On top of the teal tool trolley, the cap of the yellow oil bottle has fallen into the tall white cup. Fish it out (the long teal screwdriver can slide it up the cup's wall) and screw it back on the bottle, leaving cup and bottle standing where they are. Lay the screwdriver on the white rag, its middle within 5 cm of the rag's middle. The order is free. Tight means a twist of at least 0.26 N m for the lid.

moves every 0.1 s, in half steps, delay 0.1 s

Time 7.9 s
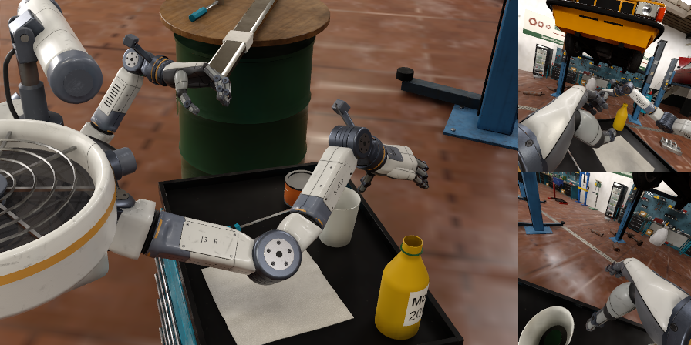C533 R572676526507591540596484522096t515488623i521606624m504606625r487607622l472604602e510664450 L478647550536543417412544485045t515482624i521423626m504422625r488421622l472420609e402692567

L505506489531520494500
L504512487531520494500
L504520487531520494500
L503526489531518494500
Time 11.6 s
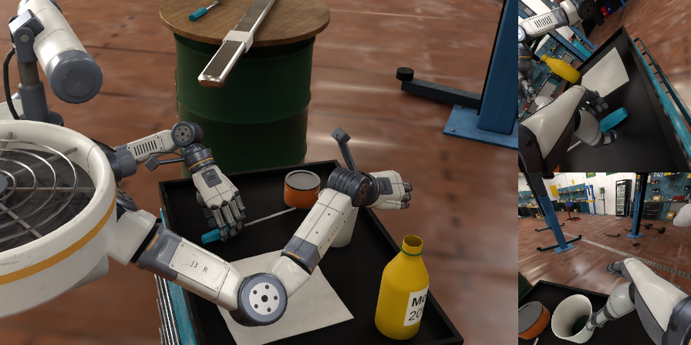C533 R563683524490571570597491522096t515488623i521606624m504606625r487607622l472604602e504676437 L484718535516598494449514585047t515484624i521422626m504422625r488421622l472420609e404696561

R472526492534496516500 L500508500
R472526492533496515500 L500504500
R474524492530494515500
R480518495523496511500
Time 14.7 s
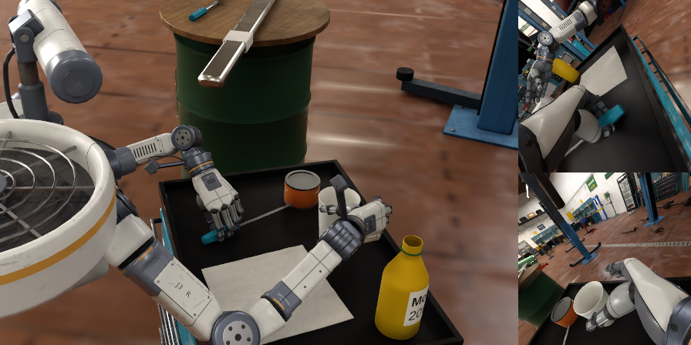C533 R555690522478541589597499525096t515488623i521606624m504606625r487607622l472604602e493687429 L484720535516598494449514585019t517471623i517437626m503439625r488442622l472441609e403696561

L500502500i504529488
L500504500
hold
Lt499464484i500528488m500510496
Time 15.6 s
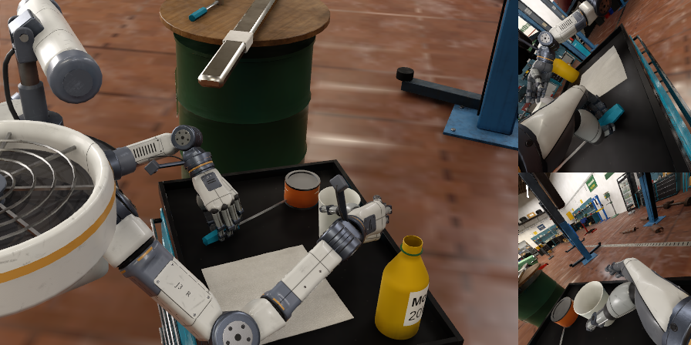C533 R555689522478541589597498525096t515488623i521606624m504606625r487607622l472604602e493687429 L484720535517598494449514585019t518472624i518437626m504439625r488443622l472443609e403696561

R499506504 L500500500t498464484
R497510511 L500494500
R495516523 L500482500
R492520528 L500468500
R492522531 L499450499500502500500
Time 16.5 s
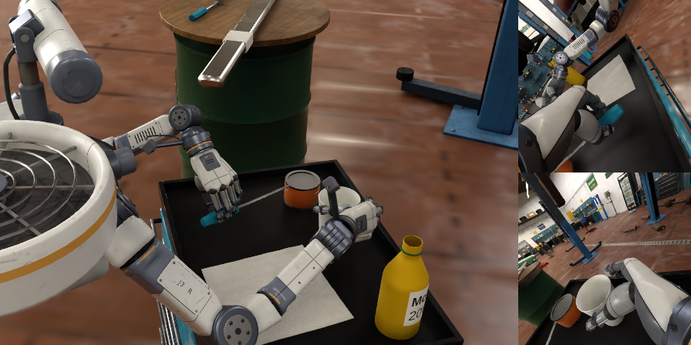C533 R552697531478541589597499525096t515488623i521606624m504606625r487607622l472604602e492691436 L483704535516598494449514585019t516472624i518437626m504439625r488442622l472443609e408692565

R492522528 L504416496489492500500
R494520524 L514436500480486501500i498526488r501508497
R496512516 L523456502475480501500
R499506507 L528464502472478501500i497524490m500510496r501509496
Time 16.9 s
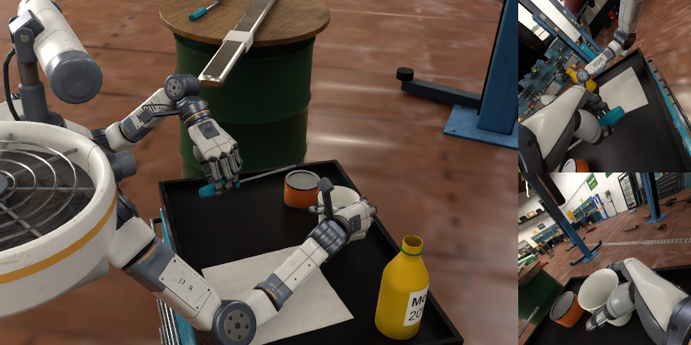C533 R551701538478541589597499525096t515488623i521606624m504606625r487607622l472604602e491693441 L484686534517598487444520581019t514473624i523439626m505439625r488440623l472443609e415687567

L528470502472478501500t502462484i495521491
L528470502469476501500t504462484i497523490
R500500500500498500500 L530470503469474501500i500525489m500509496
L528470502472476501500t505462484i494520491
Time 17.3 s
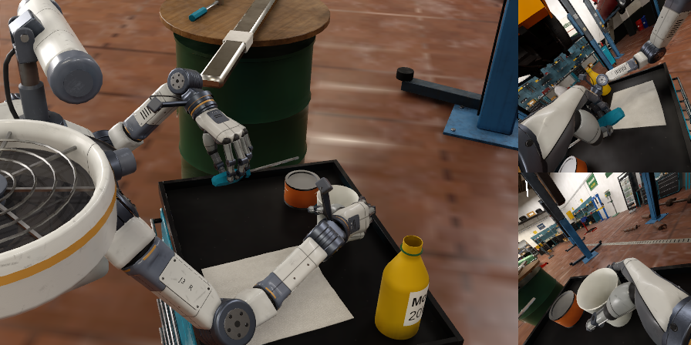C533 R551702539478541589597499525096t515488623i521606624m504606625r487607622l472604602e491693441 L490679533520593469431536563019t511473624i526441626m504439625r488440622l472443609e417687565

R500500500 L528470502472478501500
L527470504472476501500t508461483i495521490
L526472502472476501500
L527470501469476501500
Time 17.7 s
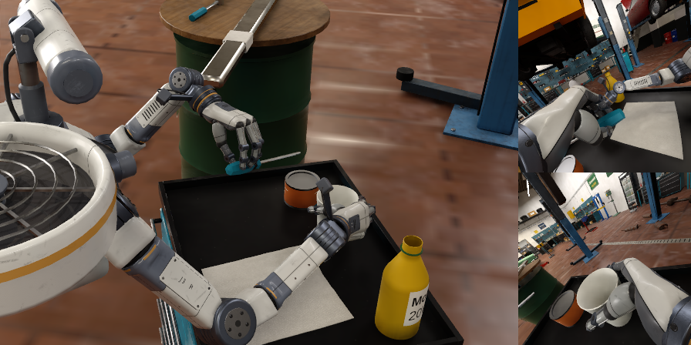C533 R551702539477541588597499526096t515488623i521606624m504606625r487607622l472604602e491693441 L497672533526585454422547541018t511474624i527442626m504439625r488439622l472443609e418689562

L528470502470476499500t509461483
L528470502472476501500
L527470501472476501500e498504496
L527470498470476499500t509460483i492522490e497504494
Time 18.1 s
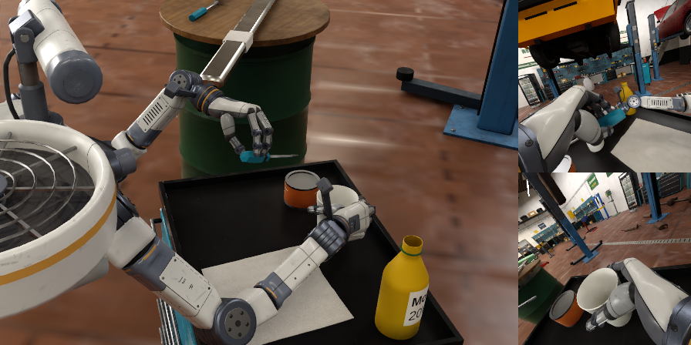C533 R551702539477541588597499526096t515488623i521606624m504606625r487607622l472604602e491693441 L503665533535573442416552515018t512474624i528442625m504439625r488440622l472443609e420691559

L525472499472476501500e497504497
L528470499469476501500t509461483i494524489e499502499
L527470501469476501500i498527488m501507497r500505498e499500501
L525470499470476499500e501498501
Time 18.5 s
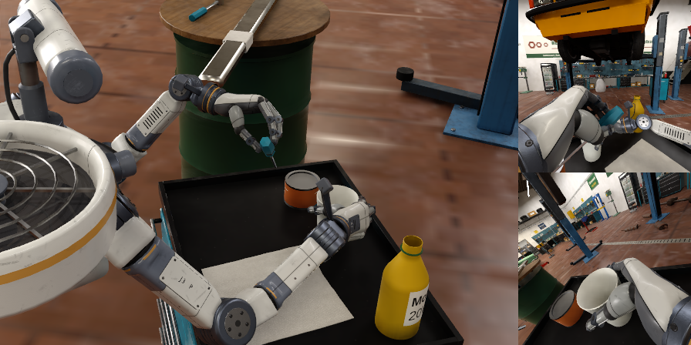C533 R551702539477541588597499526096t515488623i521606624m504606625r487607622l472604602e491693441 L510658533546559434416552488019t515473624i520438626m504441625r488444621l472443609e419691559

L525472499472476501500e506498500
L527470498470476502500e508496500
L527470498469476501500e510494498
L527472498470476499500e515496493
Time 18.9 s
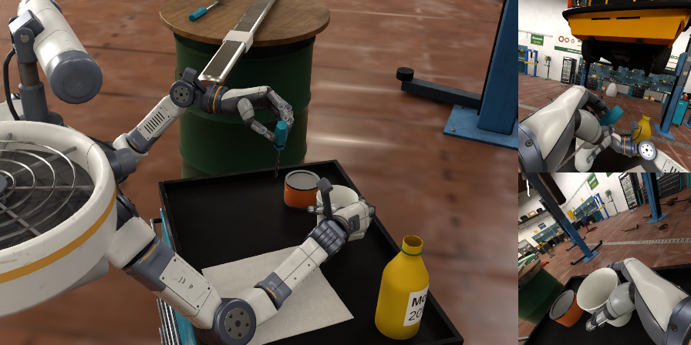C533 R551702539477541588597499526096t515488623i521606624m504606625r487607622l472604602e491693441 L516651532558545432420546462019t516473624i522438627m504441625r487444621l472443609e420691559

L527472498472476501500i498528486e522498485
L527472498470478502500e526496481
L527470498469476501500e526492481
L528472496469476501500e529490481
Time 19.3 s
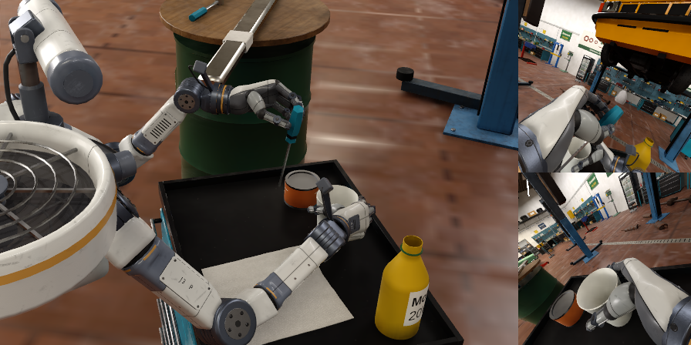C533 R551702539477541588597499526096t515488623i521606624m504606625r487607622l472604602e491693441 L522644532570530435429535439019t516473624i520438626m504441625r487445621l472443609e425690556

L528470496469476501500e533486479
L528474499470478502500e535486478
L530476501473480502500e535482478
L537488505482484502500e528478491
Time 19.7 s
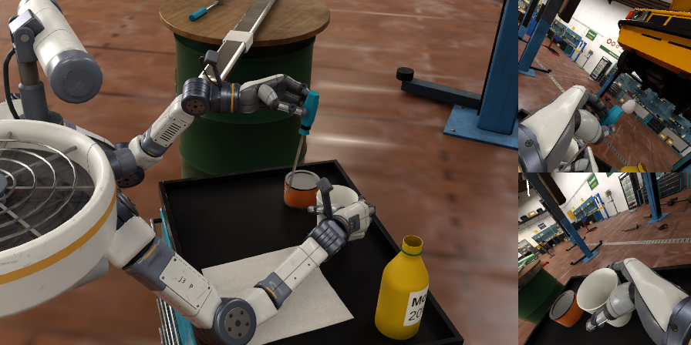C533 R551702539477541588597499526096t515488623i521606624m504606625r487607622l472604602e491693441 L529638532581517443441520422019t516473624i520438626m504441625r488445620l472443609e432687552

L541498509492492500500t504462484m500506498r500502500e519474507
L546506513496496499500e512474517
L544510514e509474520
L534508513t505463483r501504498e506478517
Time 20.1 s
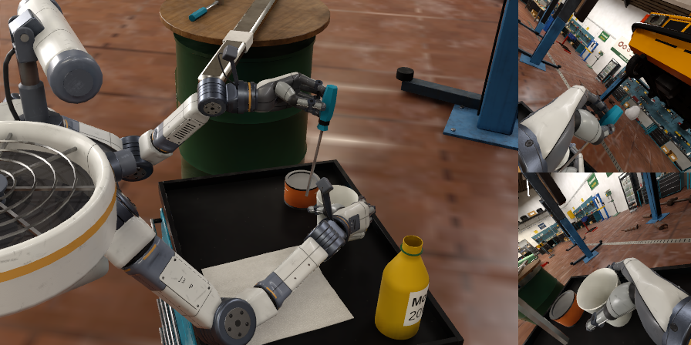C533 R551702539477541588597499526096t515488623i521606624m504606625r487607622l472604602e491692441 L538636534585512448447512416019t516472624i520437626m504440625r487445621l472443609e436682552

L523504511e505482513
L511502505
hold
hold
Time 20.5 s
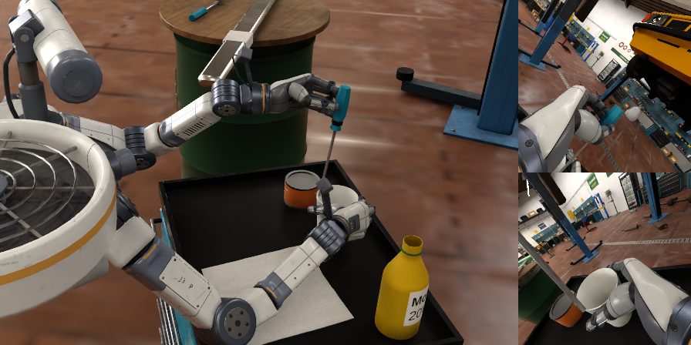C533 R551702539477541588597499526096t515488623i521606624m504606625r487607622l472604602e491692441 L544638536585512449448512416019t516472624i520437626m504440625r488445621l472443609e438678555

hold
Rt500511501i500489501m500488500r500488500l500491505 Lt504463483i500530486r500503499
hold
Rt500513501i500487500m500488500r500489500l501491504
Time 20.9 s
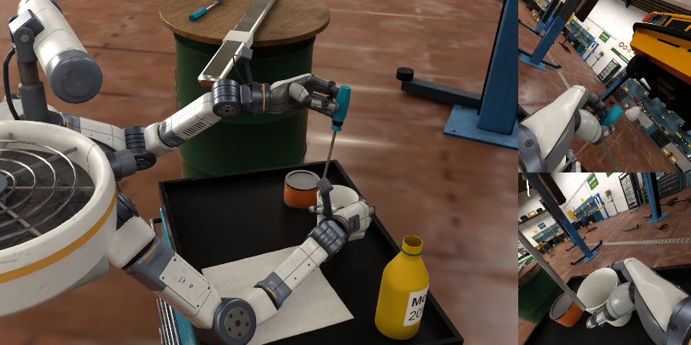C533 R551702539477541588597499526090t515494624i521598626m504599625r488599622l472600605e491693441 L544638536585512449448512416019t516472624i520438626m504440625r487445621l472443609e438678555

Rt500502501i500501500m500501500r500497500l501497501
Rt500508502i500498501m500502500r500499500
Rt501516502i500494502m500500501
Rt500516501i500491502m500497500
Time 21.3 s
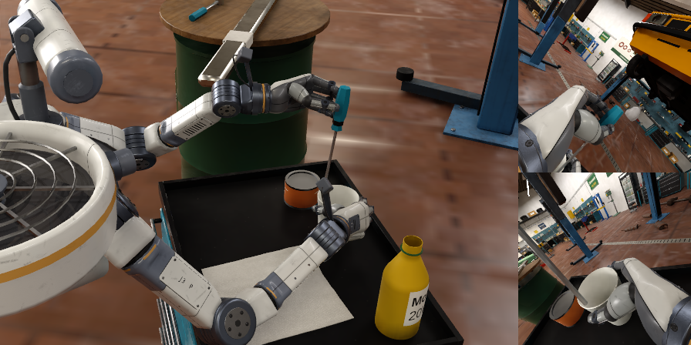C533 R551702539477541588597499526083t515499625i521597625m504596625r488594622l473594607e491692441 L544638536585512449447512416019t515472624i521438626m504440625r487444621l472443609e438678555

Rt500515501i500488502m500496500r500498500l500499501
hold
hold
Ri499489501m500497500
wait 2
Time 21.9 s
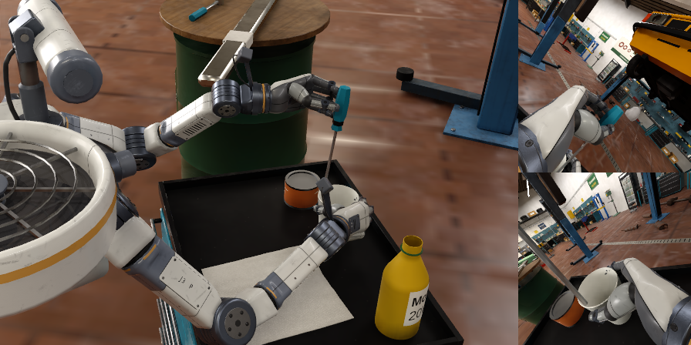C533 R551702539477541588597499526080t515501625i521595626m504595626r488593622l473593608e491692441 L544638536585512449447512416019t515472624i521438626m504440625r487444621l472443609e438678555

hold
Lt504463484
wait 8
L497502503501502496500
L497504506503502491500
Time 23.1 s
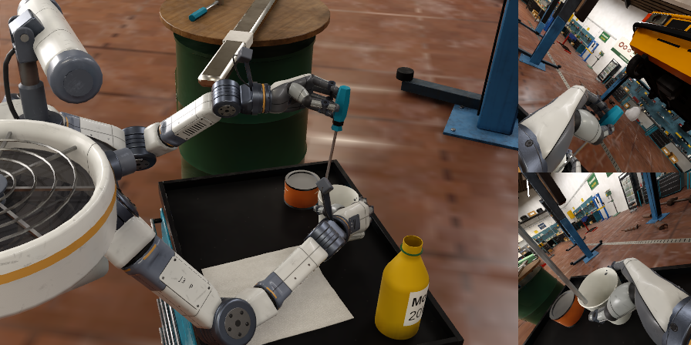C533 R551702539477541588597499526080t515501625i521595626m504595626r488593622l473593608e491692441 L544638536585512449447512416019t515472624i521438626m504440625r487444622l472443609e438678555

L496510510505502486500
L495518511508502483500
L495532509505500489500
L496542504501500493500
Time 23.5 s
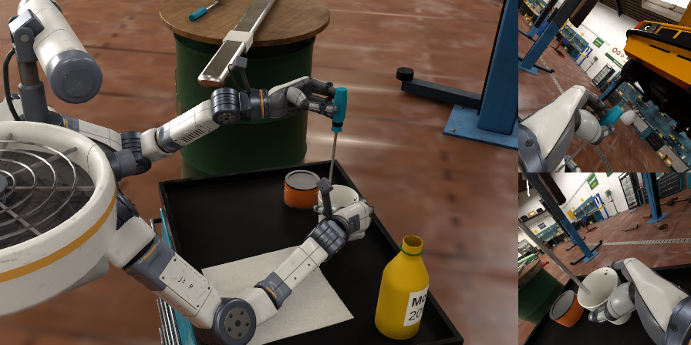C533 R551702539477541588597499526080t515501625i521595626m504595626r488593622l473593608e491692441 L543640537585506447447520418019t515472624i521438626m504440625r487444622l472443609e434682555

L497548500
L497550500501500499500
L499552499
L499552499
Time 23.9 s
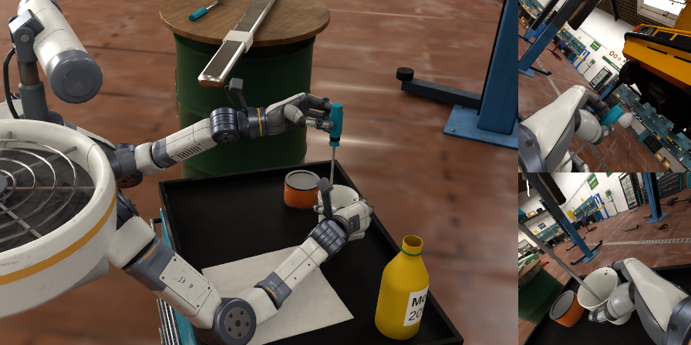C533 R551702539477541588597499526080t515501625i521595626m504595626r488593622l473593608e491692441 L542650538585504447448523418019t515472624i521438626m504440625r487444622l472443609e430688552

L499550499500502500500
L499546499501502499500
L500538500
L500524500
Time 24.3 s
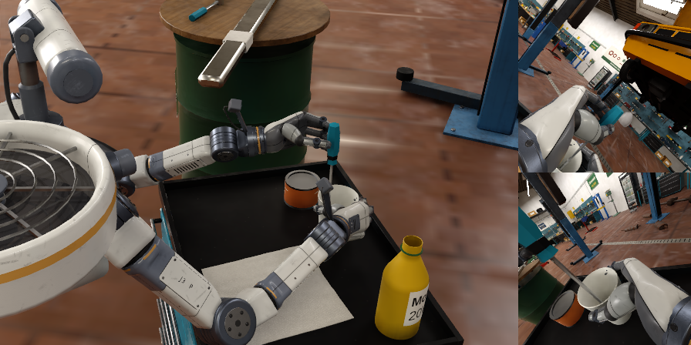C533 R551702539477541588597499526080t515501625i521595626m504595626r488593622l473593608e491692441 L541661537584504446447524419019t515472624i521438626m504440625r487444622l472443609e426693549

L500512500
hold
hold
L499502499
L499506499
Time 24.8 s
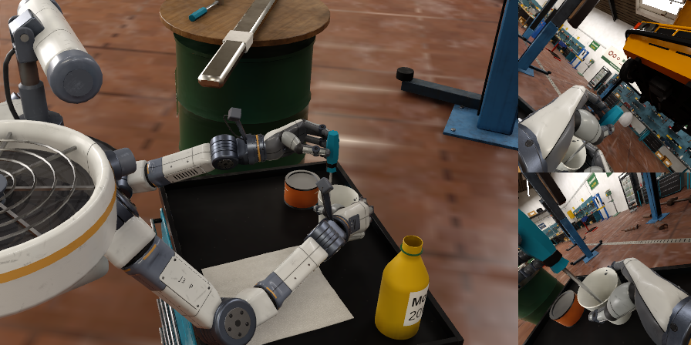C533 R551702539477541588597499526080t515501625i521595626m504595626r488593622l473593608e491692441 L542664537584504446447524419019t515472624i521438626m504440625r487444622l472443609e425695547

L497512500501500499500
L496516499501502499500
L497518497501502499500
L499516499503502497500
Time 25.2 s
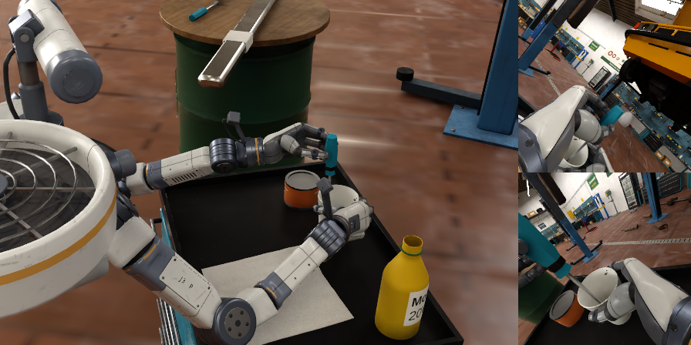C533 R551702539477541588597499526080t515501625i521595626m504595626r488593622l473593608e491692441 L541666537584503446447525419019t515472624i521438626m504440625r487444622l472443609e424696547

L504512501503504494500
L506510506504504496500
L506502506504504496500
L504496504504504496500
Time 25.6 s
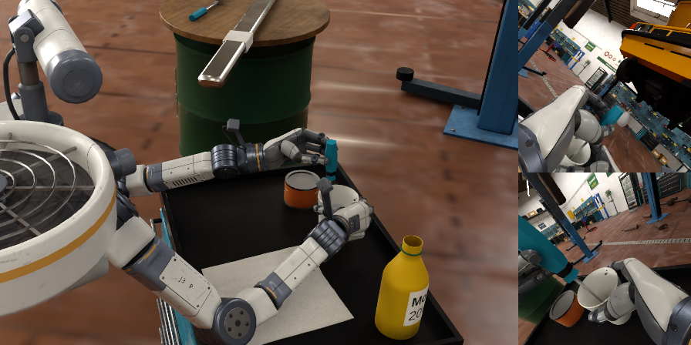C533 R551702539477541588597499526080t515501625i521595626m504595626r488593622l473593608e491692441 L541669537583502444446528421019t515472624i521438626m504440625r487444622l472443609e424696547

L503492503504504496500
L500492500
L497490497503502497500
L497490497
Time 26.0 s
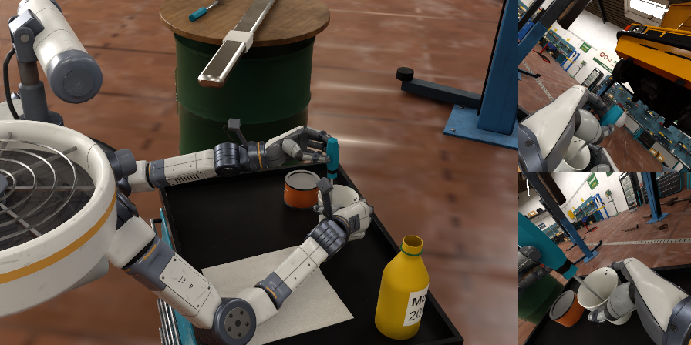C533 R551702539477541588597499526080t515501625i521595626m504595626r488593622l473593608e491692441 L542668538581502442444532423019t515472624i521438626m504440625r487444621l472443609e424694549

L497490497503504497500
L497490497503504497500
L499488499501502496500
L499488499503502494500
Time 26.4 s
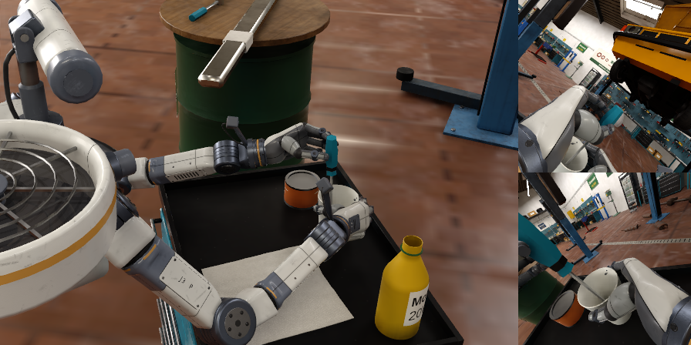C533 R551702539477541588597499526080t515501625i521595626m504595626r488593622l473593608e491692441 L541666537580501440443534425019t515472624i521438626m504440625r487444621l472443609e424693551

L500490500504504496500
L500490503504504496500
L503490503504504496500
L506492503506504494500
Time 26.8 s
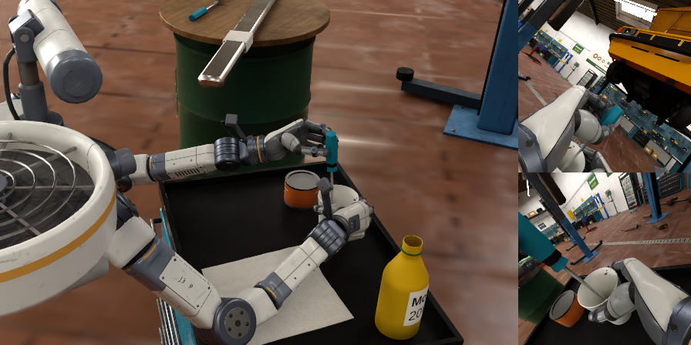C533 R551702539477541588597499526080t515501625i521595626m504595626r488593622l473593608e491692441 L541664537578500438442538427019t516472624i521437626m504440625r487445621l472443609e425692553

L506492506506504494500
L506496506506504494500
L504498504504504496500
L503498503t502463484r500502499
